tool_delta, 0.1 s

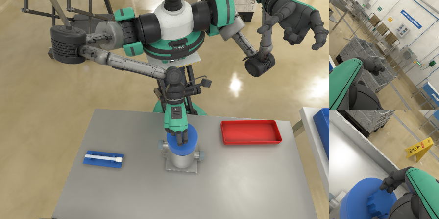R 13 599 287, 1 100 0, 1 0 -100, 50, tips 15 15 124, 24 79 125, 7 80 125, -10 42 57, -22 41 52. L 266 274 370, -56 10 -82, -82 6 57, 96, tips 15 12 123, 24 -105 124, 6 -106 125, -10 -40 66, -21 -39 60. Base. Camera 870, -7 83 55, 100 8 0

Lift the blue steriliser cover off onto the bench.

R501500500500499551505t500497500i500502500m500501500r500497504l501499503 L500499500t500500500i500500500m500500500r500500500l500500500 B500500500
